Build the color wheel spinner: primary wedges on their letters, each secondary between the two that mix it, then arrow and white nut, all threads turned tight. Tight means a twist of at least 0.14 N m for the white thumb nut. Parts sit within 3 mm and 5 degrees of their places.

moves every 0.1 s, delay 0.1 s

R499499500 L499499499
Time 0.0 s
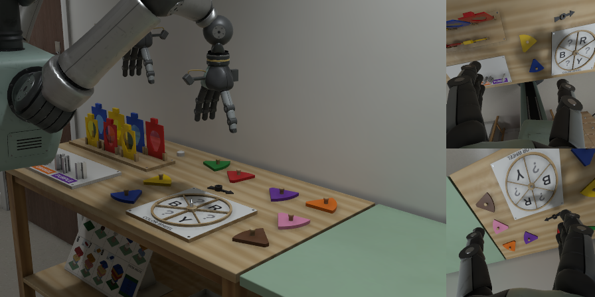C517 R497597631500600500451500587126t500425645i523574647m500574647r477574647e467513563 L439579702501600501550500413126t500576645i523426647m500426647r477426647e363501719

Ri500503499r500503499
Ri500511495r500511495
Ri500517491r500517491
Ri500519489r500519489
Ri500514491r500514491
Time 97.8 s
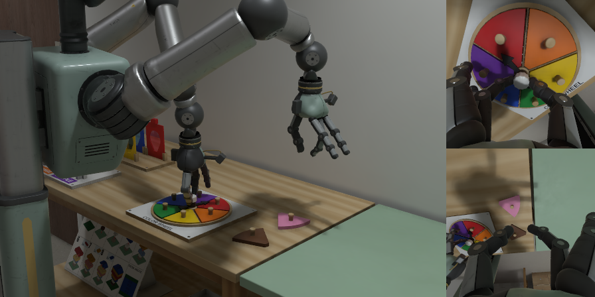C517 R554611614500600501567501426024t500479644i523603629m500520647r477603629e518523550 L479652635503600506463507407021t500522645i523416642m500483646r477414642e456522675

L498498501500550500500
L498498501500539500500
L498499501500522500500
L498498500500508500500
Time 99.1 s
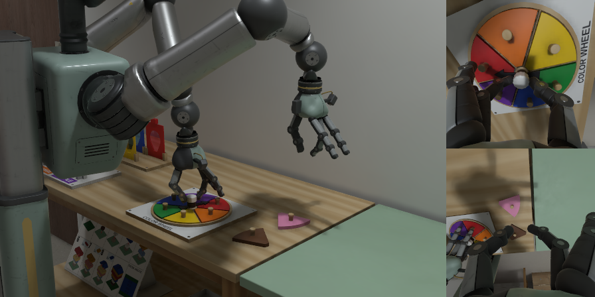C517 R554611614500600501567501426024t500479644i523603629m500520647r477603629e517523549 L479652635506600503411507455025t500523645i523421645m500480647r477415642e455520676

L499499500500451500500t500507500i500491495m500493500r500493495
L499500500501447500500t500508500i500486492m500493500r500488492
L499500500501446500500t500504500i500484490m500495500r500489492e506511505
L499499500501446500500t500501500i500485490m500498500r500491493
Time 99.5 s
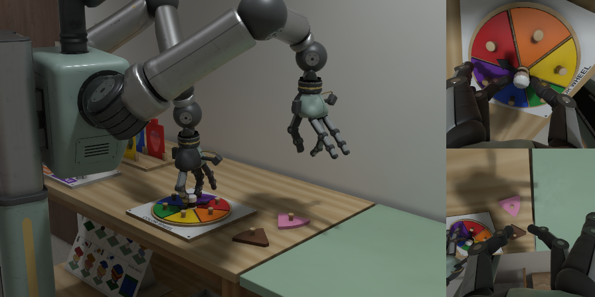C517 R554611614500600501567501426024t500479644i523603629m500520647r477603629e517523549 L479651635503600506458507410035t500528645i523414641m500475647r477409639e457524679

L499499500501446500500t500498500i500489492r500493494
L499500500500446500500i500493494e504513512
L499500501500446500500r500496497
L499499500501446500500i500499499
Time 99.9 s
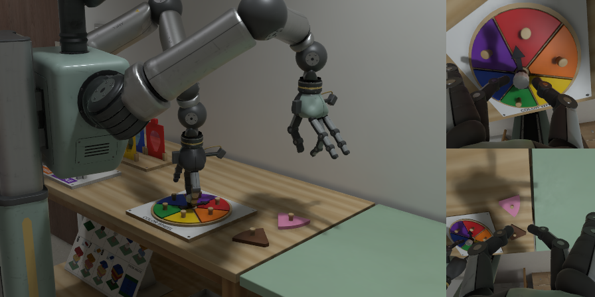C517 R554611614500600501567501426024t500479644i523603629m500520647r477603629e518523549 L479651635497600506536507407038t500529645i523399630m500473647r477400631e459529683

L499499500501446500500i500496496
L499500500501446500500i500496496e500514516
L499500500500446500500r500498498
L498499500500446500500i500496496r500498498
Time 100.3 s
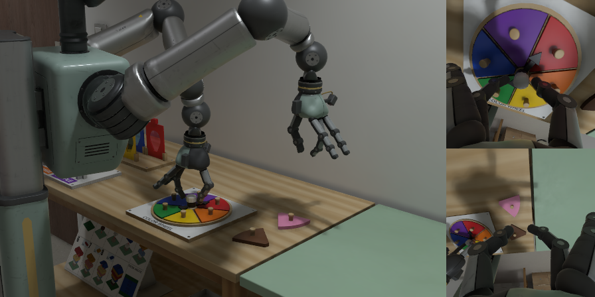C517 R554611614500600501567501426024t500479644i523603629m500520647r477603629e518523549 L479651635493600503592507462037t500528645i523400632m500473647r477399631e459535689

L499499501501446500500i500496496e498513517
L499499501501446500500i500496496
L499499500500447500500
L498500500500447500500e497515514
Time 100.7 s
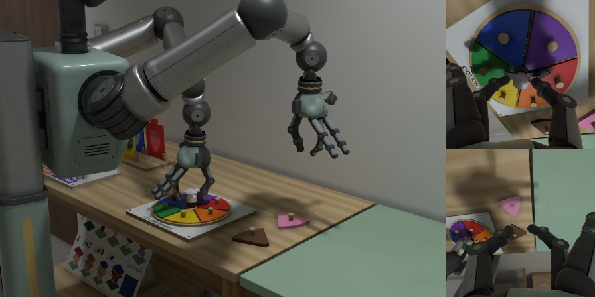C517 R554611614500600501567501426024t500479644i523603629m500520647r477603629e517523549 L479651635494600497591507541037t500528645i523401632m500473647r477399631e458541697

L498500500501447501500
L499499500500447500500i500496496e497511510
L499499500500446500500
L498499500500446500500
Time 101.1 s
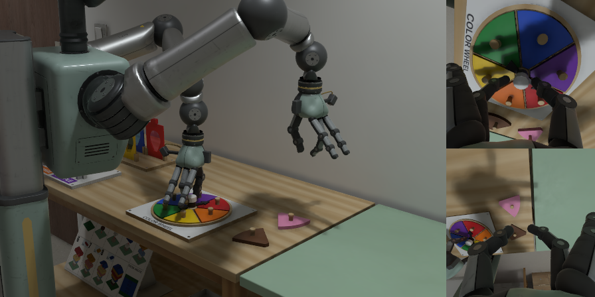C517 R554611614500600501567501426024t500479644i523603629m500520647r477603629e518523549 L479651635498600493533507594037t500528645i523401633m500473647r477399631e457547702

L498499500501445500500i500496496e500509504
L499500500501445500500
L499500500500448500500
L499499500500453500500i500496496e502506500
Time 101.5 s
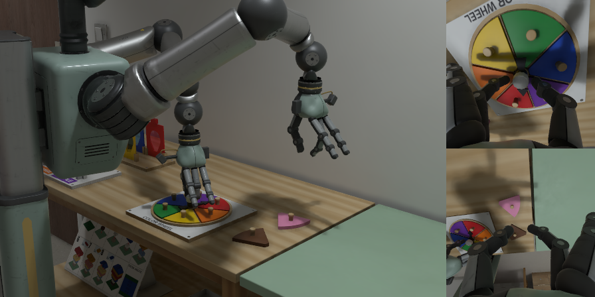C517 R554611614500600501567501426024t500479644i523603629m500520647r477603629e517523549 L479651635504600494455507589037t500528645i523402633m500473647r477399631e457551705

L499499500500462500500
L499499500500478500500
L499500500500492500500
Li500496496
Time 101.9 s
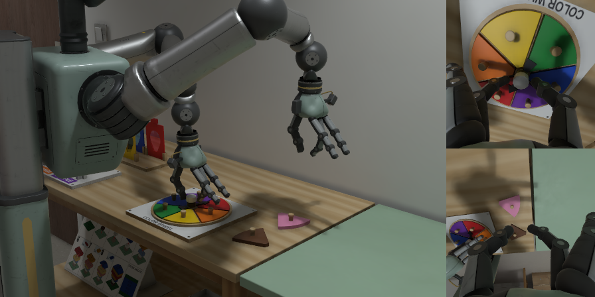C517 R554611614500600501567501426024t500479644i523603629m500520647r477603629e518523549 L479651635506600496415507552037t500528645i523402633m500473647r477399631e458553704

hold
hold
L498499500500501500500t500496500i500495496m500504500r500498498
Lt500495500m500506500
Lt500495500
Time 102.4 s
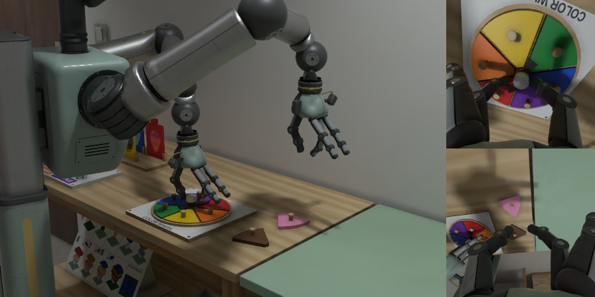C517 R554611614500600501567501426024t500479644i523603629m500520647r477603629e518523549 L479651635506600496414507551036t500528645i523402633m500474647r477399631e458554704

L499499501t500495500m500506500
Lt500495500m500506500
L499499500500502500500t500495500m500506500
L499500500500513500500t500497499m500505498
